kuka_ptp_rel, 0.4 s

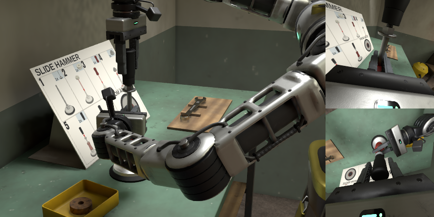R joints 108 7 -95 66 -73 94 -109, 499 -5 286, 0 0 -100, 21 98 1, 47. L joints 55 32 -74 77 -19 43 -103, 501 -22 167, 8 -100 -2, -100 -8 0, 12. Torso joints 473. Base. Camera 176 963 546, 22 -91 -34, -97 -24 -1

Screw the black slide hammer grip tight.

R: PTP_REL {A1 -0.03, A2 0.02, A3 -0.01, A4 0.17, A5 -0.06, A6 -0.09, A7 -0.09}
R: GRIP(19.7)
L: GRIP(0.3)
